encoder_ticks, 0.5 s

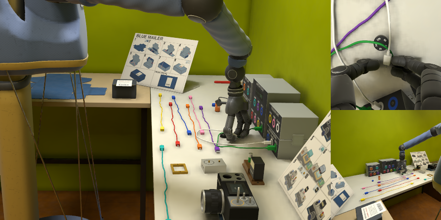R joints 89 48 -116 102 -65 -13 102, 731 -359 4, 8 -8 -99, 76 65 1, 24, tips 0 -25 159, 15 21 158, -15 22 159. Torso joints 795. Base. Camera 90 -1874 640, 21 93 -31, 98 -22 3
3056,2596,731,3206,1310,1900,3207,24,0,-25,159,15,21,158,-15,22,159,795,0,0,2048

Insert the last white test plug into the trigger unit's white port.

3053,2590,732,3213,1306,1894,3219,29,0,-24,159,15,28,163,-15,25,160,795,0,0,2048
